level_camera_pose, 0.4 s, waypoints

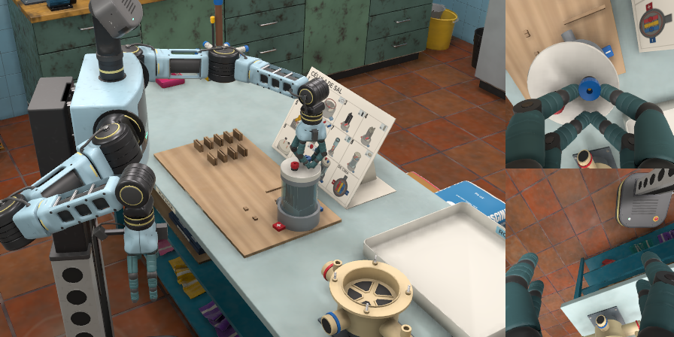R -223 930 1062, 0 100 0, -10 0 100, 112, tips 19 -66 131, 19 66 131, -19 66 131, -19 -66 131. L 165 1022 1660, -1 100 0, 98 1 19, 18, tips 19 17 131, 19 -17 130, -19 -4 130, -19 7 130. Base. Camera 1248, 0 53 85, 100 0 0
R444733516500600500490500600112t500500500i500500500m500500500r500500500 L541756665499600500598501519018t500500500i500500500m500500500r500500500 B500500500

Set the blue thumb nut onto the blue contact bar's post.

L541756665499600500598501519005i500501500m500501500
